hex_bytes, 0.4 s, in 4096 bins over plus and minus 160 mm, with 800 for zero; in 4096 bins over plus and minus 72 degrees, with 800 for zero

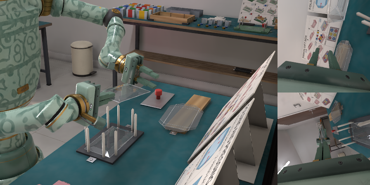R -77 397 863, 57 14 81, -12 99 -9, 1. L 60 421 1052, 79 21 -58, -19 98 10, 30. Base. Camera 583, 1 41 91, 100 -2 0

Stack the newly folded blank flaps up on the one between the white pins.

77595472072D76D7ABFFF8DCB019846A46EC7A6C1A800800800
